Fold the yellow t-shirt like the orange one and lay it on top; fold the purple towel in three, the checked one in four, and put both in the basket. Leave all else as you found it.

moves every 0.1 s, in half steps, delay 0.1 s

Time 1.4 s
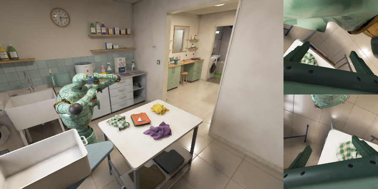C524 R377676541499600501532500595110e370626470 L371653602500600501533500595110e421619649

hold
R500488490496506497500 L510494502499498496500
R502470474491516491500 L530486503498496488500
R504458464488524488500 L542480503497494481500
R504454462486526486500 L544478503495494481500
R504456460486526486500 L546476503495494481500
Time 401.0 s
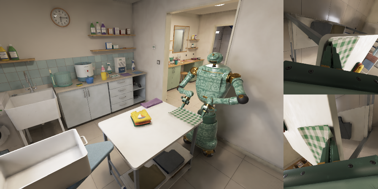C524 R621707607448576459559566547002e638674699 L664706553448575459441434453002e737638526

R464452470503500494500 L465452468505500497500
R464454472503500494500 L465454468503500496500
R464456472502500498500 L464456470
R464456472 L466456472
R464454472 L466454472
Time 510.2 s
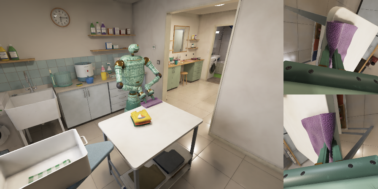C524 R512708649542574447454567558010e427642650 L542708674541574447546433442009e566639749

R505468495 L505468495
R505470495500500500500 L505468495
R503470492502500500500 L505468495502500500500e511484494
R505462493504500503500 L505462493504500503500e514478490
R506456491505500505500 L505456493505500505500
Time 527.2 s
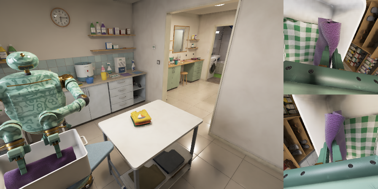C524 R356651356527590465445544571010e271614381 L387651380528589465555455430009e388609469

R498530502 L500530502502500502500
R493520509502500502500 L494522509
R490516513 L492516513
R490518513 L490518515502500500500
R490520513 L490518513
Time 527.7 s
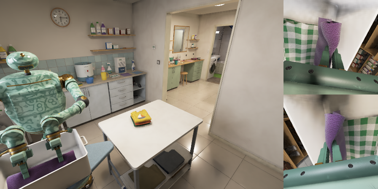C524 R356659357526590466445543571010e270617382 L386659381527590465555456429009e387612470

R488518512502500500500 L490518513502500502500
R488518514 L490520515504500503500
R485522518504500503500 L487522518504500503500
R485522520503500505500 L485522520504500503500
R485522520503500505500 L485522520504500503500
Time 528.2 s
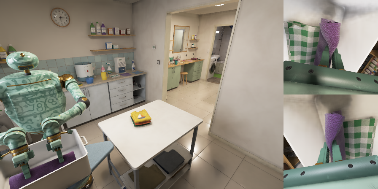C524 R353664360526591467444542572010e267621383 L384664384526591467556458428009e387615472

R485524518504500503500 L485524520505500505500
R485524518506500503500 L485524520
R485520518 L487520518504500503500
R485518518504500503500 L487518518
R487518516 L487518516504500503500
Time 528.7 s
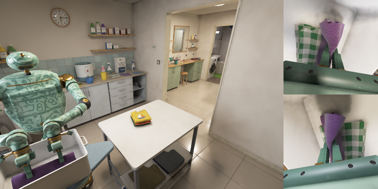C524 R349670366523593471443537573010e265624384 L380670389523593470557462427009e387619474

R488518514502500502500 L487518516504500503500
R488518514502500502500 L488518514504500503500
R488516514504500503500 L490516515
R492510511 L494510511502500502500
L497504506
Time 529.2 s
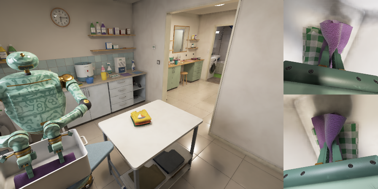C524 R346675370521594473442534574010e263626384 L377675393522594472558465426009e387622476

hold
hold
hold
hold
hold
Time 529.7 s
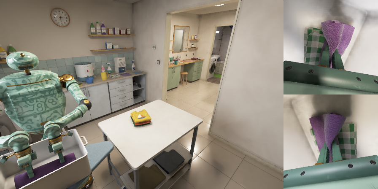C524 R346676370521594473442534574010e262627384 L376676394521594473558466426009e387622477

hold
hold
hold
hold
R495504503 L497504506
R493510507 L493508509
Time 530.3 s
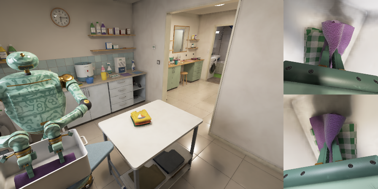C524 R346676370521594473442534574010e262627384 L376676394521594473558466426009e387622477

R490514511 L492512511502500500500
R490512511502500502500 L492512511
R490512511 L492512511502500502500
R492510511 L492512511502500502500
R492510511502500500500 L492512511
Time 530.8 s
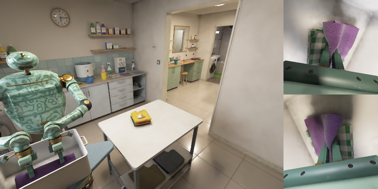C524 R344679372520594474442533575010e261628385 L375678396521594473558466426009e387624478

R493510509 L492510511502500500500
R493510509502500502500 L493510509502500502500
R493510507 L494508509504500503500
R495506505 L497506506
hold
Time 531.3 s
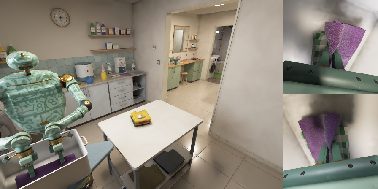C524 R342682375519595475442531575010e260630386 L373682398519595475558469425009e387625479

hold
hold
R498498502504500503510 L497498504502500502510
R497496504506500503526 L497496506504500503527
R497496504505500505500 L497496506505500505500
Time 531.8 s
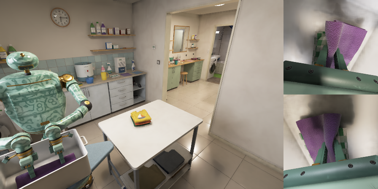C524 R341682375518596477441529575033e260630386 L372682399518595476559470425033e387625479

R497496506505500505508 L495496503507500505507
R494496509509500507500 L493496507509500507500
R490496513513500508507 L490496513511500508507
R490496515513500510500 L490498515513500510500
R488496514513500510500 L488496514513502510503
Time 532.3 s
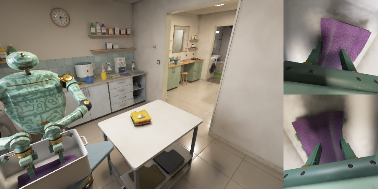C524 R340681377513598483440521577051e261628385 L371681400513598483560478423050e387624478

R487498516513500510500 L487496516515502510500
R487498518515502510505 L485498518515500510503
R487498518515502510500 L485500518513500510500
R487498516513500510500 L487498516513500510500
R492498511 L492498511
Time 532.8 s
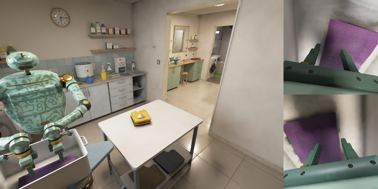C524 R337681381504600495439506579056e263627385 L368681405504600495561493421056e386623476

hold
R498498502
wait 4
R500500500
hold
hold
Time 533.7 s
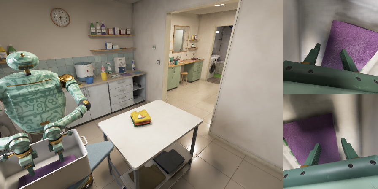C524 R336681382501600498439502579056e263626385 L367681406501600498561498421056e386622476

R498500502
hold
hold
R502480498500500500503 L502480498498500500503
R505462497498500500504 L503462496498500498504
R505452495496500497500 L505452495496500497500
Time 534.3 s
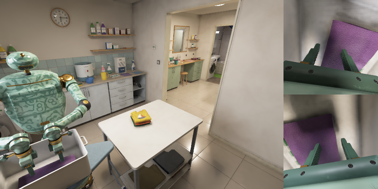C524 R336680382501600498439502579057e263626384 L367680406502600498561497421059e387622476

R503454494497500495506 L503454496496500497505
R503446494495500495500 L505446495495500495500
R505440495493500495504e500476488 L505440495493500495505
R505436495491500494500e500476488 L505436495491500494500
R505436495491500493506 L505436495491500493505
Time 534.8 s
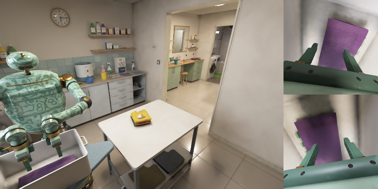C524 R337666380505600494439508579070e263620381 L368666404505600493561491421070e390615475

R505436495491500493500 L503436494491500493500
R503436494491500494506 L503436496491500493507
R500440500491500494500 L500438502491500493500
R495442507491500493507 L495442507491500493506
R492444511491500493500 L493444509491500493500
